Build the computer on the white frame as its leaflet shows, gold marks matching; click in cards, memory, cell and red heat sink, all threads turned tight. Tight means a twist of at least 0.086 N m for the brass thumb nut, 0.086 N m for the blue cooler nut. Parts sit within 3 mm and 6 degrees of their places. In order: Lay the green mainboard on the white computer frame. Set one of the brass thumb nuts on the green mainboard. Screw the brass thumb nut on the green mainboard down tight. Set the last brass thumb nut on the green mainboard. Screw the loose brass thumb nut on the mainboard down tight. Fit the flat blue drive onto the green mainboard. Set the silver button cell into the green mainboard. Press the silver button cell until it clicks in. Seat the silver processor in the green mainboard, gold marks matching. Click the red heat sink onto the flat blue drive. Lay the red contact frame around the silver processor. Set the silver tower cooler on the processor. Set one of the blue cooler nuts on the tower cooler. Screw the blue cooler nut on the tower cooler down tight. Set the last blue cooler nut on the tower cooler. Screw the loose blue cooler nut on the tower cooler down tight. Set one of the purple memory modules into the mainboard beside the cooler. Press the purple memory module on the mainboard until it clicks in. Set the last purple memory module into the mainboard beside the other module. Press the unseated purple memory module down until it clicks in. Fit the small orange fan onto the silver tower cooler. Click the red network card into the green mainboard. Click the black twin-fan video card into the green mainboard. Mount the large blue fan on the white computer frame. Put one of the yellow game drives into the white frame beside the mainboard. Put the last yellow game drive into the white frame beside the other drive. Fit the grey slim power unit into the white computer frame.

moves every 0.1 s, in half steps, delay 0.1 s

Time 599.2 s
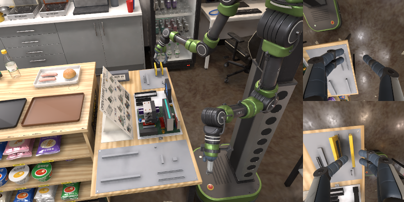C541 R511738648507600500599493512025t500478646i512521647m488521646e581676585 L552715396500600500487500401046t500532645i512469646m488469647e625680460

R501514498502500501500
R499524497
R501530498
R501530498
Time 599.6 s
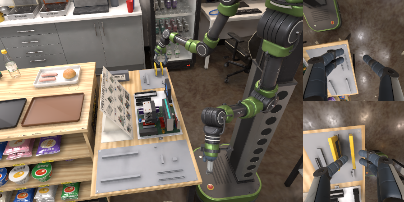C541 R511741648507600501599493512025t500478646i512521647m488521646e581676585 L552715396500600500487500401046t500532645i512469646m488469647e625680460

R503526499
R501518498
R501510498
R501504498
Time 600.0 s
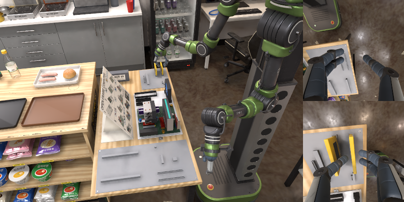C541 R511746648507600501599493512025t500478646i512521647m488521646e581676585 L552715396500600500487500401046t500532645i512469646m488469647e625680460

hold
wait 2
Rt500505500i500494500m500495500
hold
Rt500505500i500494500
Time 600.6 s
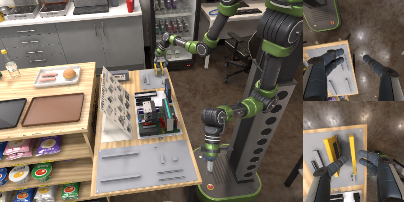C541 R511746648506600501599493512024t500479646i512520647m488520646e581676585 L552715396500600500487500401046t500532645i512469646m488469647e625680460

Rt500505500i500494500m500495500
Rt500505500i500494500m500495500
Rt500505500i500494500m500495500
Rt500505500i500494499m500495500
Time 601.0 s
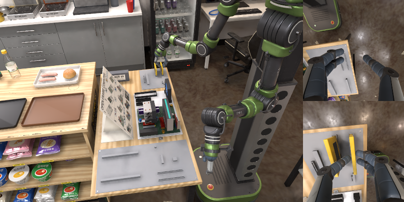C541 R511746648506600501599493512010t500486646i512512647m488514647e581676585 L552715396500600500487500401046t500532645i512469646m488469647e625680460

Rt500501500i500498499m500495500
Rt500502499i500497499m500499500
Rt500508496i500493497m500496498
Rt500515493i500488495m500492496
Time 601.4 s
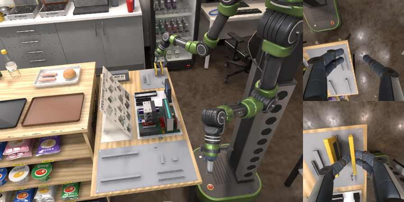C541 R511746648506600501599493512007t500487646i512510647m488511647e581676585 L552715396500600500487500401046t500532645i512469646m488469647e625680460

Rt500518491i500485493m500487494
Ri500485493
hold
hold
R503482499
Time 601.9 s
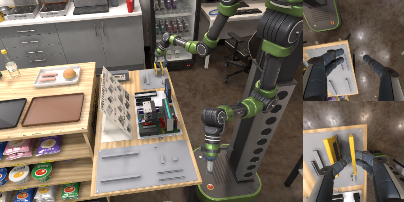C541 R511746648507600501599493512004t500489645i512510647m488510646e581676585 L552715396500600500487500401046t500532645i512469646m488469647e625680460

R501464498502496501500
R500440493502486501500
R497420482500474500500
R489410458500464500500
